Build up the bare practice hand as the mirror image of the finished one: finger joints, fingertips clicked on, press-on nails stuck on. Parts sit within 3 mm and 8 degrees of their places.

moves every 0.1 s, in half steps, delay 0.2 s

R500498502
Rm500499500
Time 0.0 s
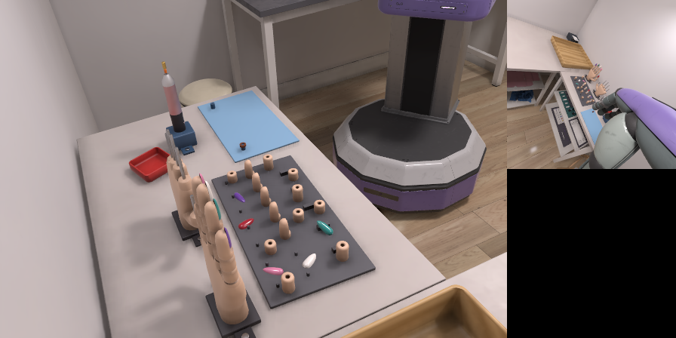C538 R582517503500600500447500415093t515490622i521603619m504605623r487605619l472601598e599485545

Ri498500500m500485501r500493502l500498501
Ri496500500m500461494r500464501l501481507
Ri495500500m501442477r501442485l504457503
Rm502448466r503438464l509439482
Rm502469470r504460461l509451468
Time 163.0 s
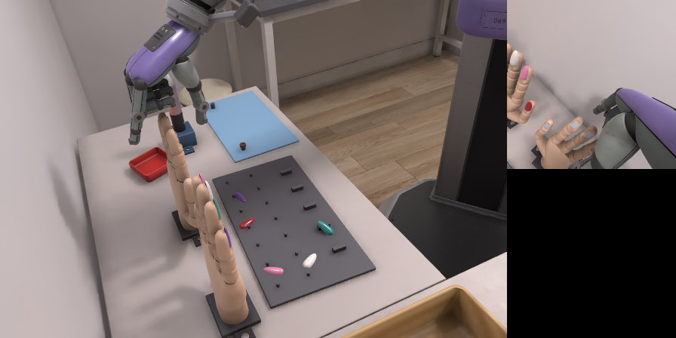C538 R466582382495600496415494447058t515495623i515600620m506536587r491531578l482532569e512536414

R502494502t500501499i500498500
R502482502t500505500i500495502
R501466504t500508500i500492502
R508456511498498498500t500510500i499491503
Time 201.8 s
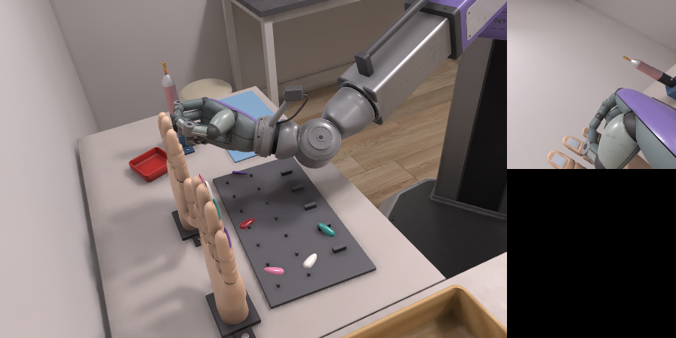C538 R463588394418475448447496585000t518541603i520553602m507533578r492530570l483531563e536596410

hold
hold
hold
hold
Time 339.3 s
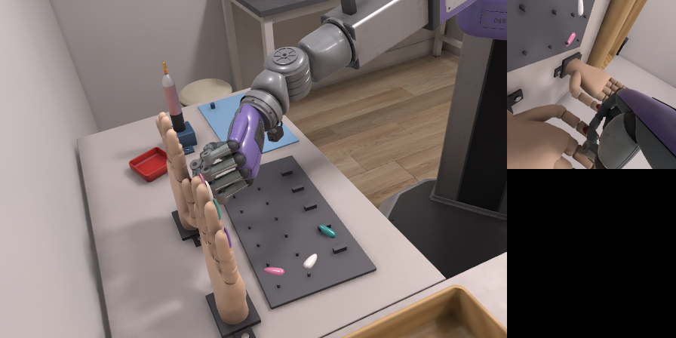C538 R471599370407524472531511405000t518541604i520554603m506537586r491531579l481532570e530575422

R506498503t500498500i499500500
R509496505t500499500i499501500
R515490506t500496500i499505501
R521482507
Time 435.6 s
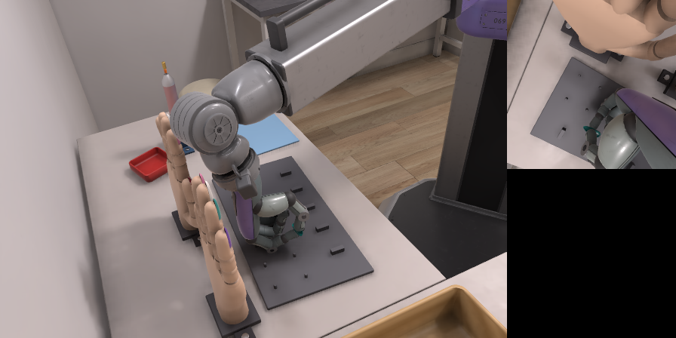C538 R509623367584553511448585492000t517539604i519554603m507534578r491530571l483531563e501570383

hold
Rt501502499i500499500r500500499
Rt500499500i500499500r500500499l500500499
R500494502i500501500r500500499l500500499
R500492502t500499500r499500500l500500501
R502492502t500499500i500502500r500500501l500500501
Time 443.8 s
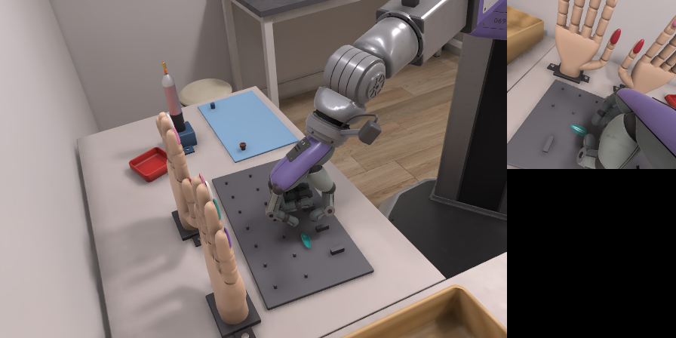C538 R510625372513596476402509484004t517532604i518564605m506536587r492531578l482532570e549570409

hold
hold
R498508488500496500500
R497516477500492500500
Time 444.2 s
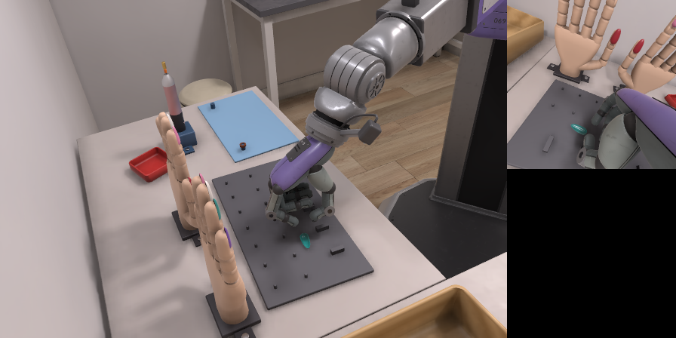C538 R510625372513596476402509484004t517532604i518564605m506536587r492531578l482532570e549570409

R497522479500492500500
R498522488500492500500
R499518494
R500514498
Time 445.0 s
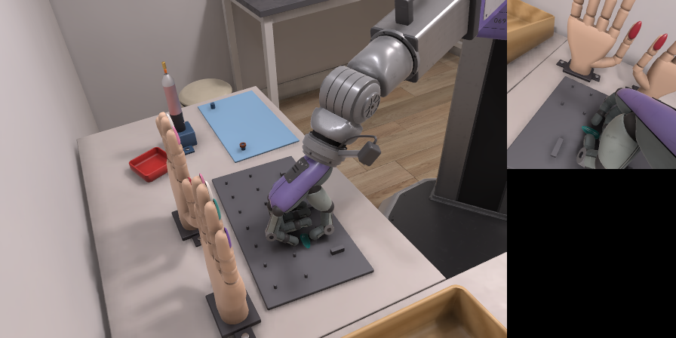C538 R509631368514596477403509478003t517532604i518563604m506536587r492531578l482532570e547576405

Rt500505500i500497501
hold
R504506501t500504500i500497501
Ri500497501
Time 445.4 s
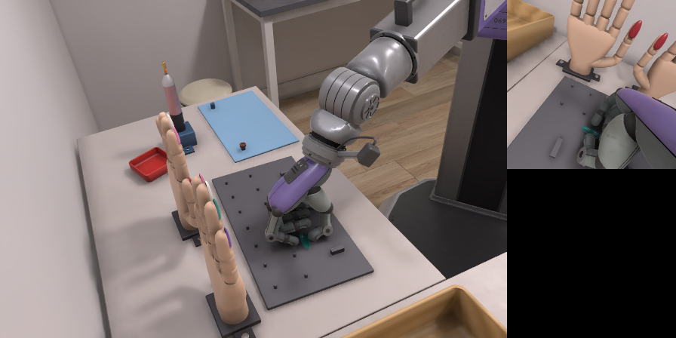C538 R509631368514596477403509478000t518533604i519561603m506536587r492531578l482532570e547576405

Rt500502500i500497500
Rt500502500i501496500
Rt500503501i501496500
Rt500499500i500500501
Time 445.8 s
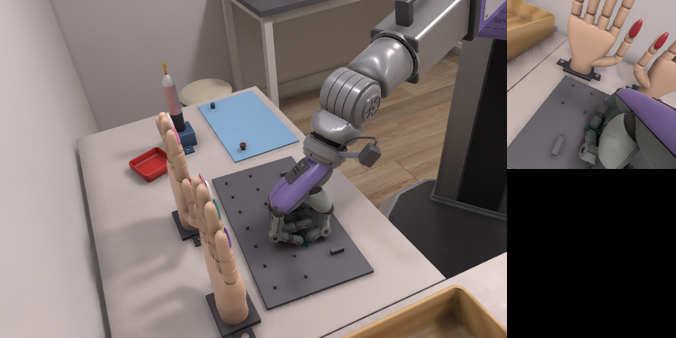C538 R510631368514596477403509478000t518537603i519556603m506536587r492531578l482532570e547576405

R500504502t500501499i500499499m500499497r500499497l501500499
Rt500503498i500497497m501498496r500499496l501499496
Ri500497498m501498496l502499496
Rt500505499i501496498m500498496r500499496l502499496
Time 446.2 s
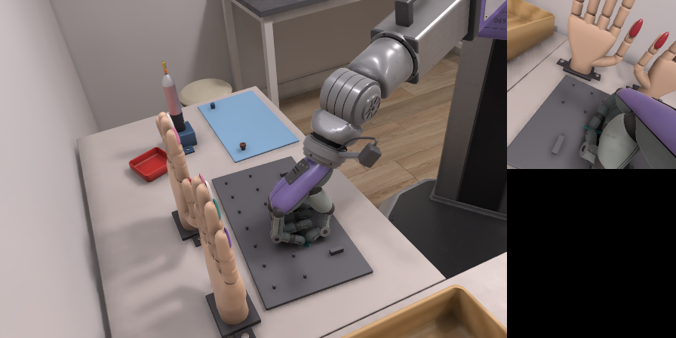C538 R510632368514596477403509478000t518538603i520554602m506536586r492531578l482532570e547576405

Rm500498496r500499496l502500496
Rm500498496r500499496l501499496
Rm500499496r500499496l501499496
Ri500495498m500499496r500499496l500499496
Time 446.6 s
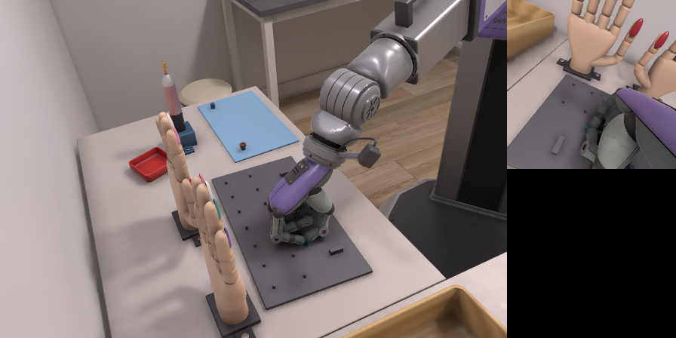C538 R510632368514596477403509478000t518540602i520554602m506533581r492530574l484531564e547576405

Rm500499496r500499496
Rm500499496r500499496
R500498500t501503500i501496498m500499496r500499496l500501499
R500494500
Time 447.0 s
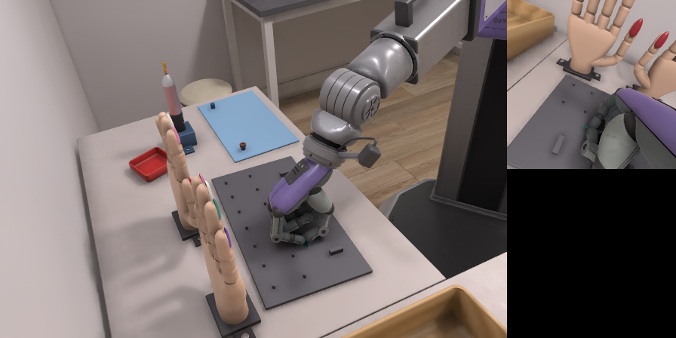C538 R510632368514596477403509478000t518540602i520554602m507532576r492529569l484530559e547576405

R500490500m500500497r500500497l500501499
R502486502t500502500i500497498m500501499
R502482502t500501500i500498498m500502501r500501499l501500502
R500480502m500502504r500501501l501500504
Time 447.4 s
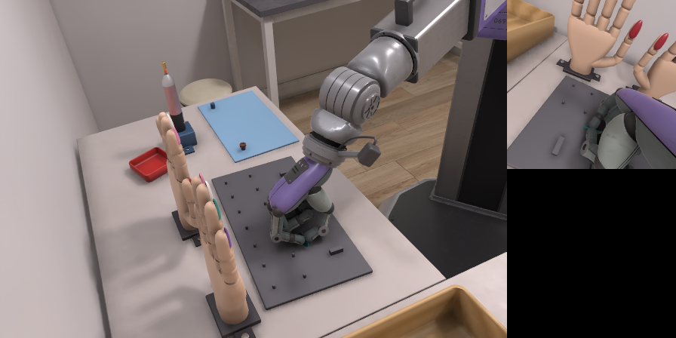C538 R509631368515596477403509478000t518540603i520554603m507531572r492528566l483531558e547575405

R500478502m500501505r499501502l500500505
R500482502r499501502
hold
hold
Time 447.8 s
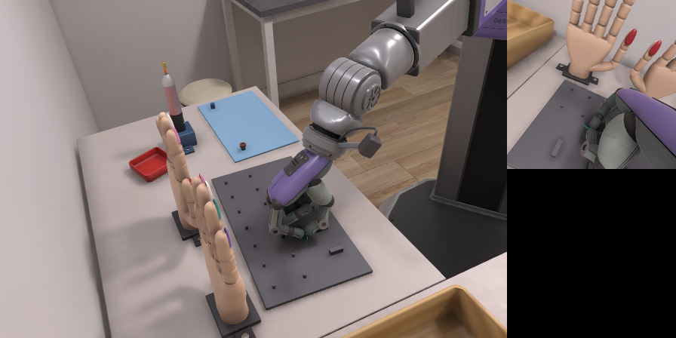C538 R510627368514596477403509478000t518539603i519555603m507533575r492529568l483531560e547572406

Rm500501501l501501502
hold
R500498500500498500500
R500492500502496502500
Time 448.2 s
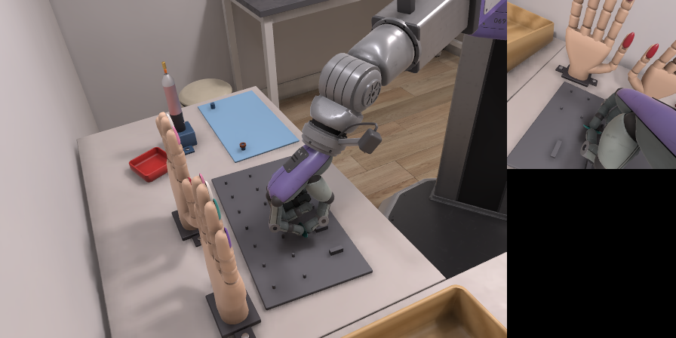C538 R510626368515596477403509478000t518539603i519555603m507533577r492530570l483531562e547572406

R500486502505494507500
R501484504510490512500
R501486506516486517500
R499486510521482521500
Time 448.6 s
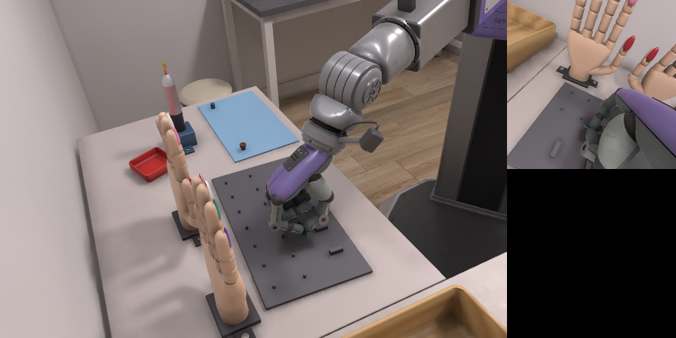C538 R509625368513597479403508476000t518539603i519555603m507534578r492530570l483531562e547571405

R498488512523478524500
R498488512524478526500
R498490512524478526500
R498490514524478526500
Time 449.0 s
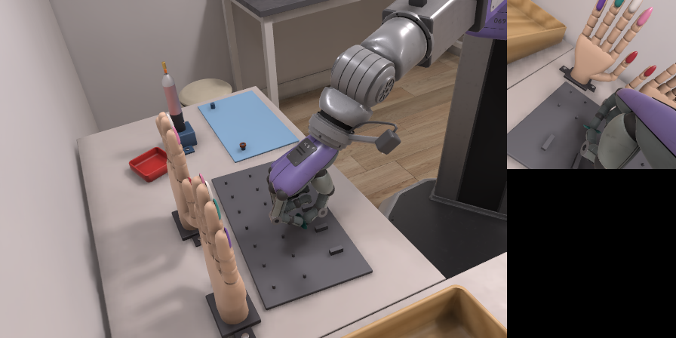C538 R509622370501600493406499465000t518539603i519555603m507534578r492530570l483531562e551569404

R498492514524478526500
R498492514524478526500
R498492514524478526500
R498494516523478524500
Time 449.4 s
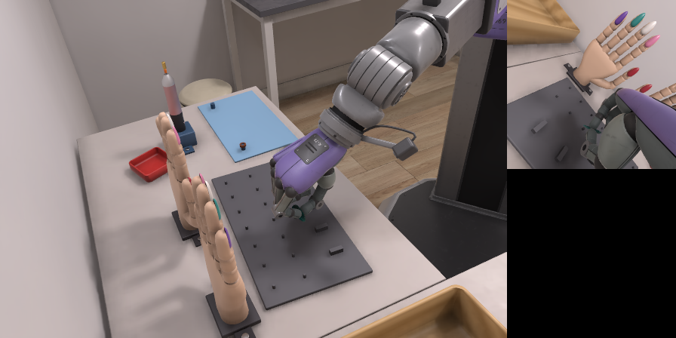C538 R508621373483598509414489450000t518539603i519555603m507534578r492530570l483531562e556569403

R500494516523478524500
R500496516524478526500
R498496516524476526500
R498496516524476526500
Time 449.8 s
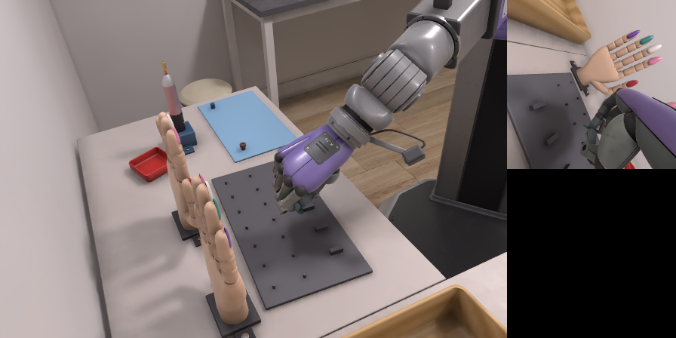C538 R506619376464591521426485435000t518539603i519555603m507534578r492530570l483531562e560571405

R497496518524478526500
R497496518524478526500
R497496518522478526500
R497498518522478526500
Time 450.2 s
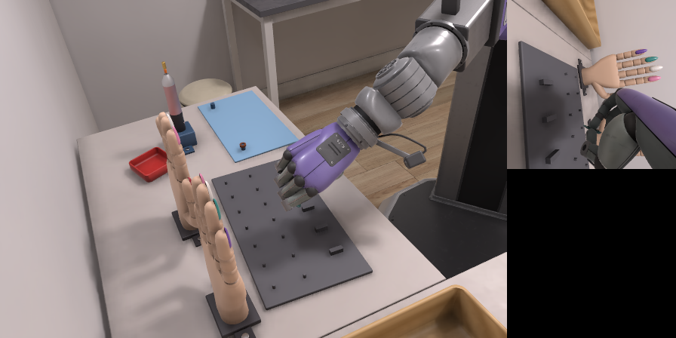C538 R505618380444578528441485421000t518539603i519555603m507534578r492530570l483531562e564575408

R497498518525478524500
R495498519525478524500
R495500519524478526500
R497502520522478526500
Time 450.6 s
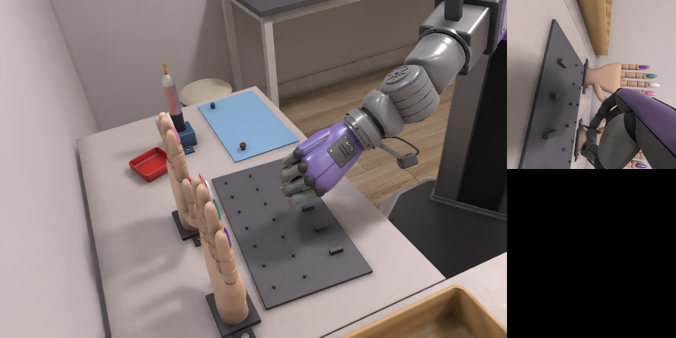C538 R504617383427561529456490411000t518539603i519555603m507534578r492530570l483531562e568579412

R497502520522478526500
R495502519524478526500
R495504521524478526500
R495506521524478526500
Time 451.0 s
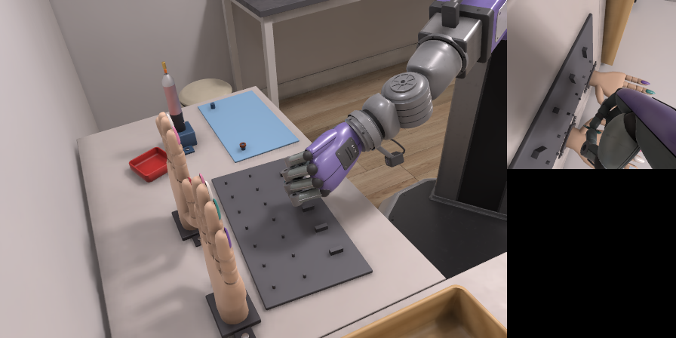C538 R503617387413542525472499404000t518539603i519555603m507534578r492530570l483531562e569584418

R495508519525478524500
R496510516523480522500
R496514512519482521500
R499518506512488514500
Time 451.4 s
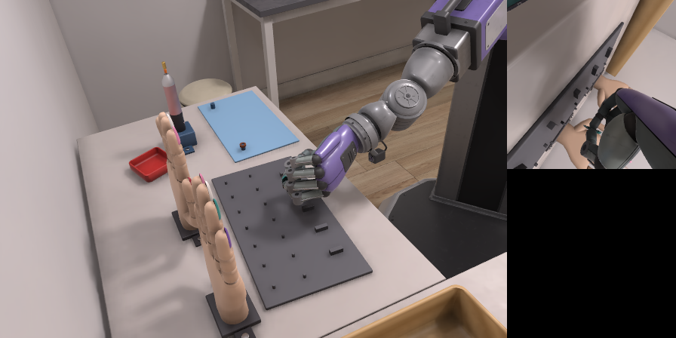C538 R501617390404522516486512402000t518539603i519555603m507534578r492530570l483531562e569589425

R500522502507494507500
R500514500
hold
hold
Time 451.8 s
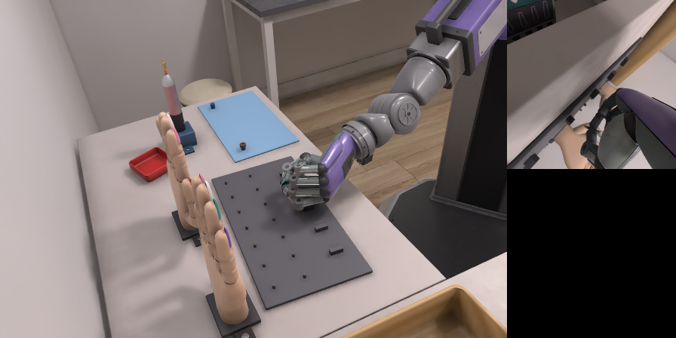C538 R501621391401511509493521402000t518539603i519555603m507534578r492530570l483531562e569595428

hold
R500506500
R500514498498498500500
R500516498
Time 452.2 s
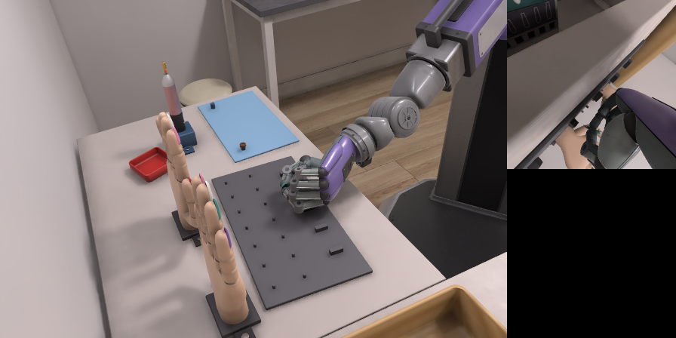C538 R501622391401510509493521402000t518539603i519555603m507534578r492530570l483531562e569595428

R503512496t500501500i500498499r500500499
R508504485i500499500r500500499l500500501
R512498472t500499500i500501500r500500499l500500499
R516492464r500500499l501500500
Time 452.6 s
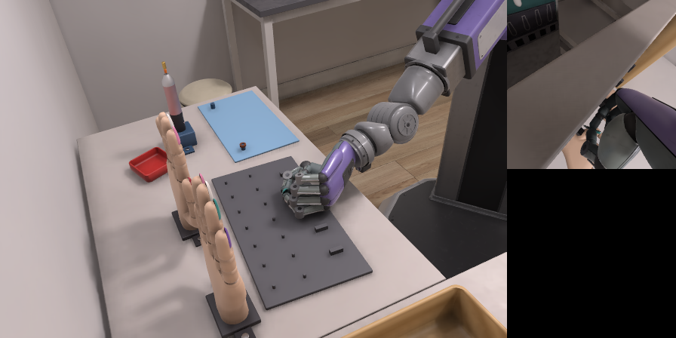C538 R501624391401510508494520402000t518539604i519555603m507534578r492530570l483531562e569598427

R516486462t500499500i500501500r500500499l501500500
R515478466t500498500i500502500r500500501l500500501
R512472473t500495500i499506501m500501503r500501503l500500504
R508480485t500492502i499508502m500501505l499501506
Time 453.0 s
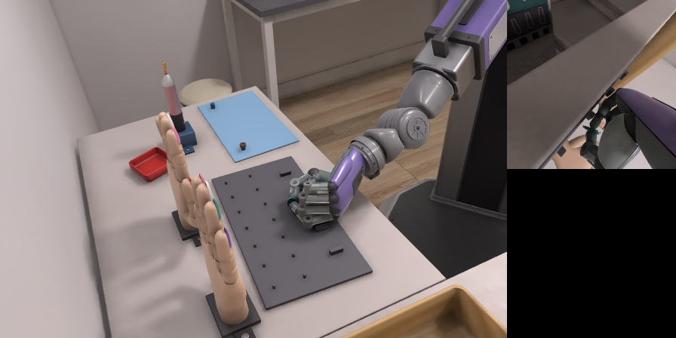C538 R504623384401510508494520402000t518538604i519556603m507534578r492530570l483531561e571597422

Rt499489501i498510502m500502507r500501503l500501506
Rt500491501i499508501r500501503l500501506
Rt500495500
Rt500499499m499501502r500500502
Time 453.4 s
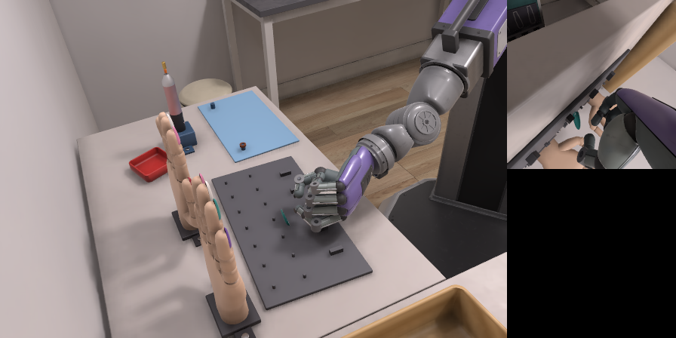C538 R506620380401510508494520402004t518531605i518564605m507535582r492531574l482532566e572594419

Rr499500501
Rr499500501
Rm500500501
hold
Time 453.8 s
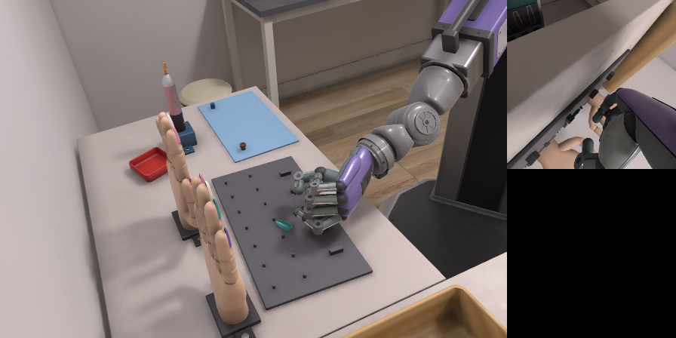C538 R506620380401510508494520402012t517526604i518569605m506536586r492532577l482532570e572594419

hold
hold
hold
hold
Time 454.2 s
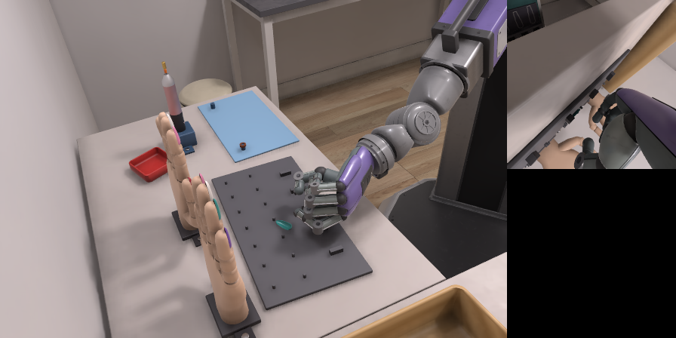C538 R506620380401510508494520402012t517526604i518569605m506536587r491532578l482532570e572594419

hold
hold
hold
hold
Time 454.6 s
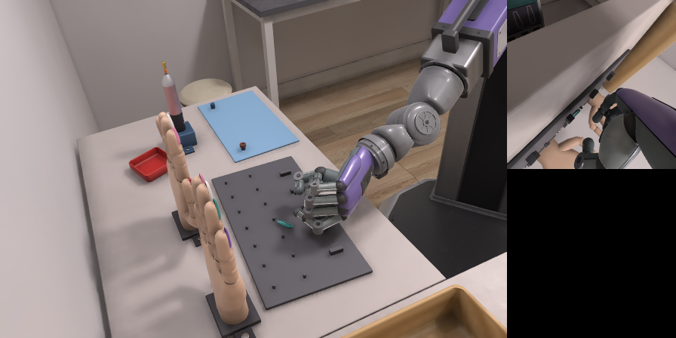C538 R506620380401510508494520402011t517526604i518569605m506536587r491532578l482532570e572594419

hold
hold
hold
hold
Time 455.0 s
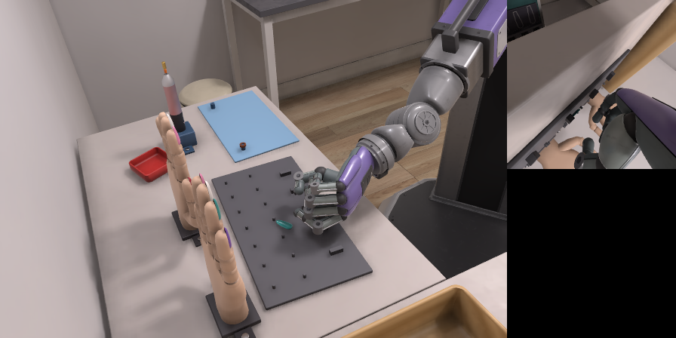C538 R506620380401510508494520402011t517526604i518569605m506536587r491532578l482532570e572594419

hold
hold
hold
hold
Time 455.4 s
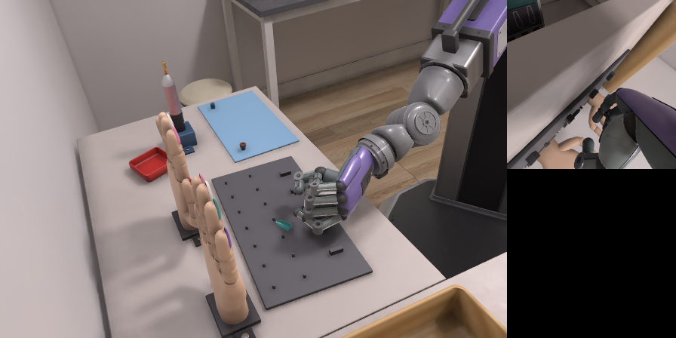C538 R506620380401510508494520402011t517526604i518569605m506536587r491532578l482532570e572594419

hold
hold
hold
hold
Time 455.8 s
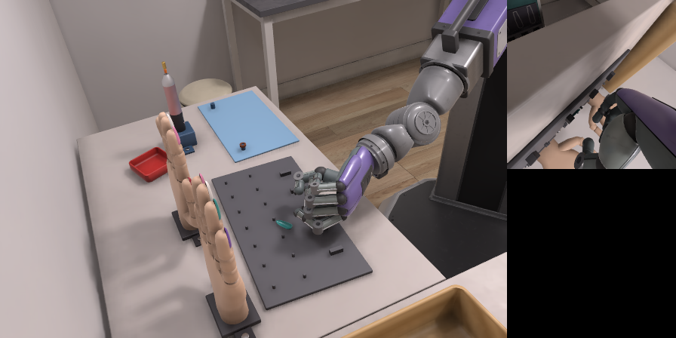C538 R506620380401510508494520402011t517526604i518569605m506536587r491532578l482532570e572594419

hold
hold
hold
hold
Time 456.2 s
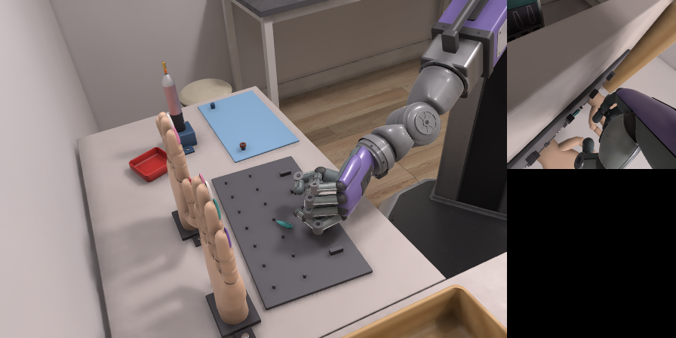C538 R506620380401510508494520402011t517526604i518569605m506536587r491532578l482532570e572594419

hold
hold
hold
hold
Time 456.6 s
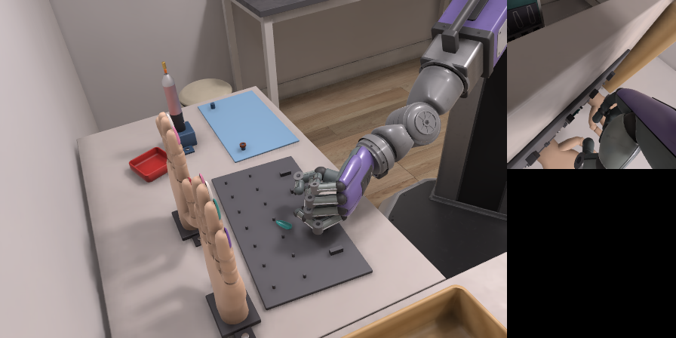C538 R506620380401510508494520402011t517526604i518569605m506536587r491532578l482532570e572594419

R500492502498502498500t500502500i500498500
R498488500497504493500t500505500i500495499
R498490500494508485500
R496496499489510476500t500501499i500498499m500500499
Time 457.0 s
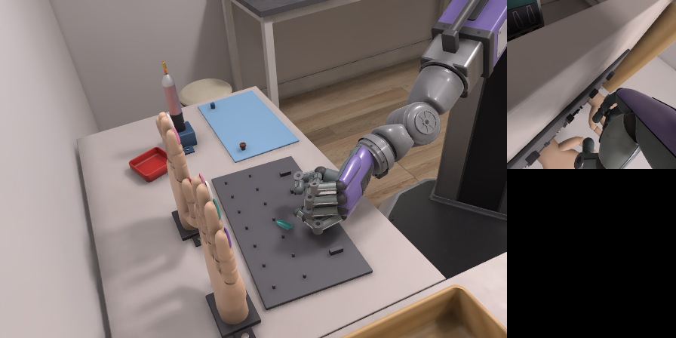C538 R506619380401511508494520402011t517526604i518569605m506536587r491532578l482532570e572594419

R494496499486514472500t500503499i500497499m500499496r501499496l501500497
R494498499485514467500t500500501i500499500m500500501r500499500l500501501
R494498499483516465500t500499500m500500501
R494498501483516465500t500502499i500497499m500499500r500500499l501500500
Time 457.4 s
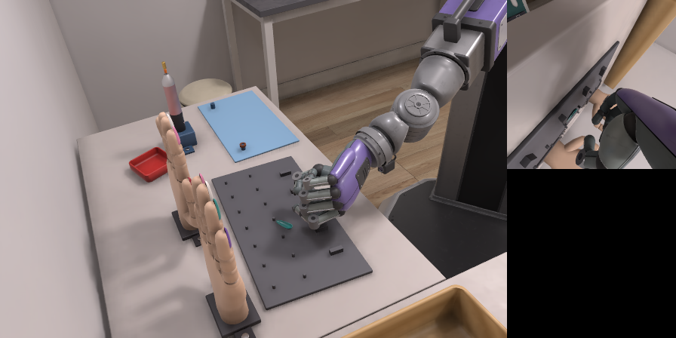C538 R505619380404526514490515402005t517530603i518564604m506536585r491532578l482532570e571589417

R492498499485516465500t500501500i500501500m500501501r500501500l501500501
R492500499485516465500i500501501m500501501
R494502499483516465500t500499501r500500501
R494500501483516465500
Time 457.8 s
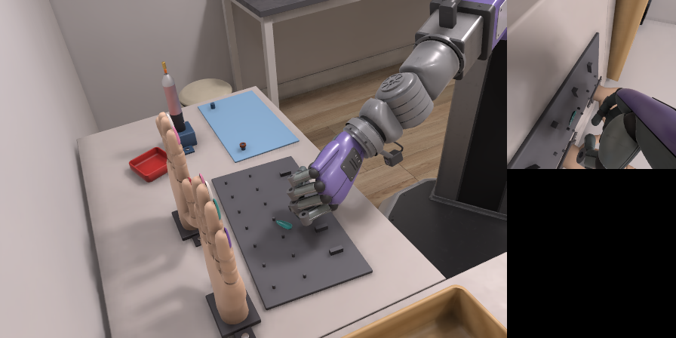C538 R504619380415549520481508402002t517532603i518562604m506535585r491531577l482532569e566581414

R494500501483514465500
R492500499483514465500
R492500501483516465500
R491500503483516465500
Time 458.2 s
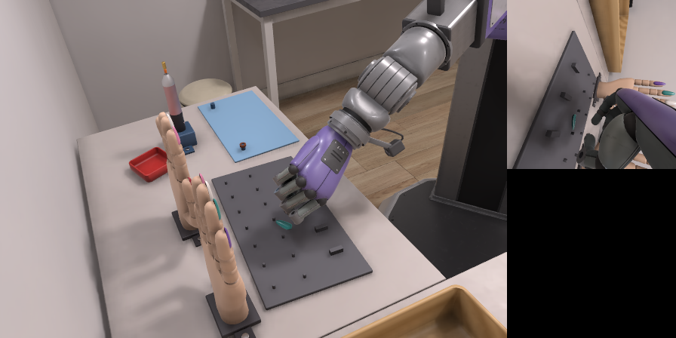C538 R503620380432570522472503404004t517531604i518564605m506536587r491531579l482532570e560576413

R491502503483516465500
R490500500485516465500
R492500501485516465500
R491502503485516465500
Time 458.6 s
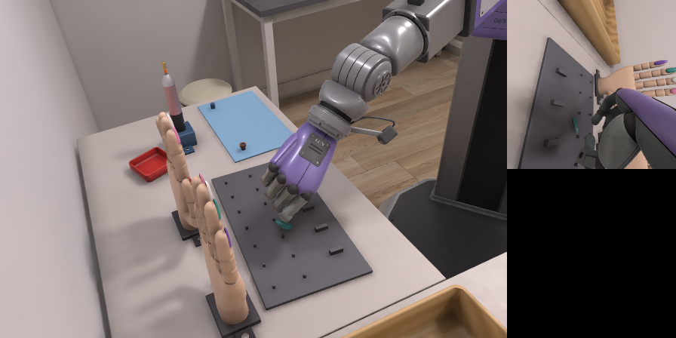C538 R502622380454587519462500407004t517531604i518564605m506536587r491531579l482532570e552571413

R491502503483516465500
R490502502483516465500
R491504503483514465500
R491504503485514467500
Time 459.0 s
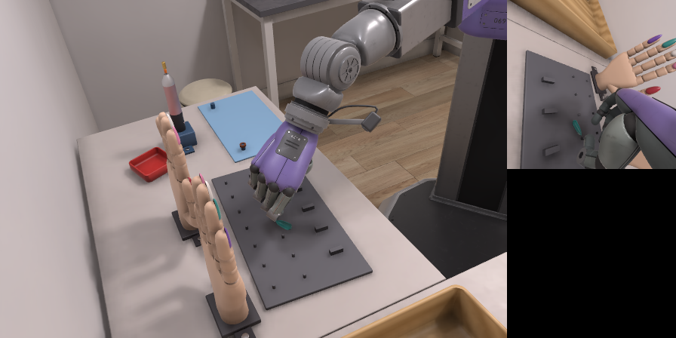C538 R501623380479597513452501412004t517531604i518564605m506536587r491531579l482532570e542569414

R491504503485516467500
R491504503485516465500
R493506505485514467500
R495504503488512472500
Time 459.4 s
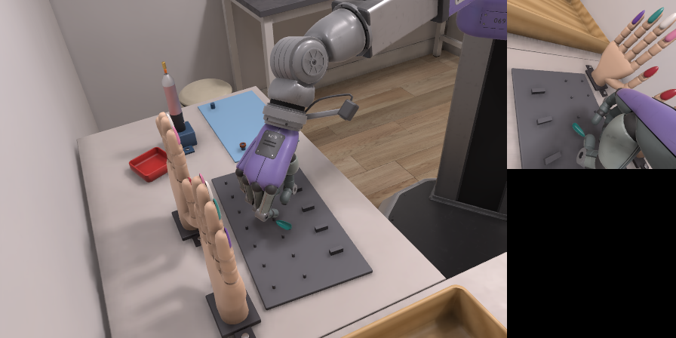C538 R500624379503600503443504418004t517531604i518564605m506536587r491531579l482532570e532569417

R497504504491510480500
R498502502494506487500
hold
R500498500498502498500
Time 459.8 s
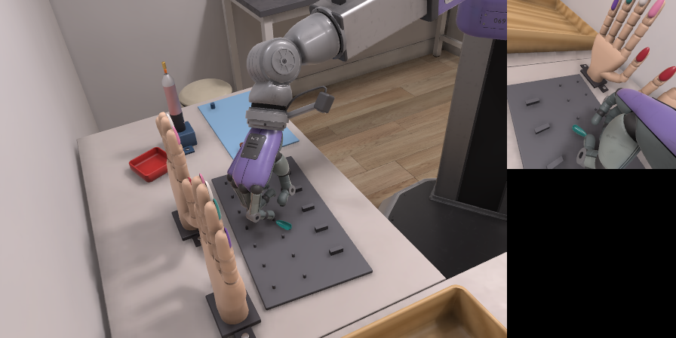C538 R500625380523597493437509422004t517531604i518564605m506536587r491531579l482532570e525570420

hold
hold
hold
R509506493
